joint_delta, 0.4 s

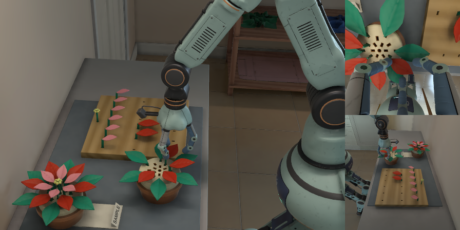R joints 1 15 124 4 31 114, 373 1 120, 2 3 -100, -47 -88 -4, 52, tips 0 -34 147, 29 17 147, -29 17 147. Torso joints 254. Base. Camera 318 1021 976, 5 -81 -59, -100 -7 2

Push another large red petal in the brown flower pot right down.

R484504490469515543495t500505499i499499500m501499499 B500500500
